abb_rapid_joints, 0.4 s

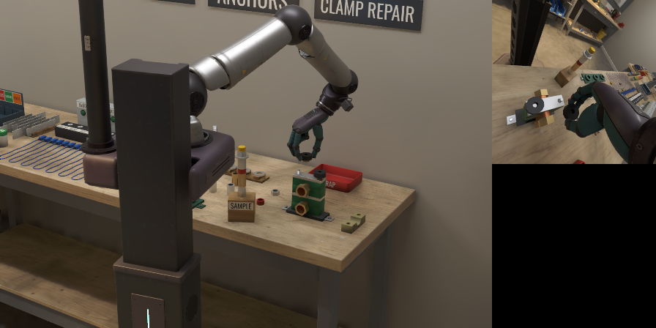R joints 33 69 15 59 5 84 -149, 533 -176 169, 1 0 -100, -55 84 -1, 27, tips 15 26 124, 24 69 125, 6 68 125, -10 43 56, -22 42 51. Torso joints 843. Base. Camera -1503 -717 969, 88 31 -37, 34 -94 0
MoveAbsJ [33.2,68.8,15.1,59.4,5.2,83.6,-149.1], vmax, fine, tool0;
g_MoveTo 27.4;
Set_thumb [14.6,26.0,124.2];
Set_index [24.5,68.6,125.3];
Set_middle [6.3,68.1,125.1];
Set_ring [-9.8,42.5,56.2];
Set_little [-22.0,41.5,51.3];
Set_torso [843.4];
Set_base [0.0,0.0,0.0];

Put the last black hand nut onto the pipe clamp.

MoveAbsJ [29.7,66.2,23.1,67.9,-23.8,87.8,-174.8], vmax, fine, tool0;
g_MoveTo 12.5;
Set_thumb [15.6,40.9,120.2];
Set_index [22.4,60.8,123.2];
Set_middle [5.7,62.1,122.9];
Set_ring [-9.9,42.7,55.9];
Set_little [-21.4,40.8,51.6];
Set_base [0.1,-0.1,0.0];
